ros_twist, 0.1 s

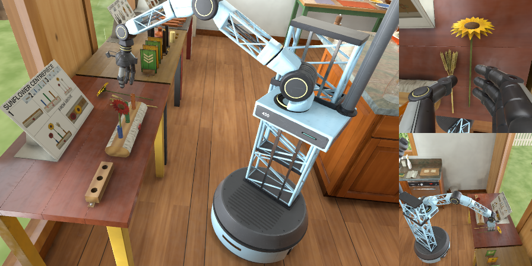R 366 -832 108, 15 -3 -99, -81 -58 -11, 35, tips 0 -30 176, 30 28 178, 0 28 178, -30 28 178. Base. Camera 1142 337 881, -61 -48 -63, -66 75 7

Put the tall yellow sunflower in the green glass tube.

twist: {linear: {x: 0.015, y: -0.094, z: -0.021}, angular: {x: 0.23, y: 0.09, z: 0.11}}
gripper: {position: 0.036}
thumb: {thumb_x: 0.000, thumb_y: 0.000, thumb_z: 0.000}
index: {index_x: 0.000, index_y: 0.000, index_z: 0.000}
middle: {middle_x: 0.000, middle_y: 0.000, middle_z: 0.000}
ring: {ring_x: 0.000, ring_y: 0.000, ring_z: 0.000}
cmd_vel: {linear: {x: 0.000, y: 0.000}, angular: {z: 0.00}}
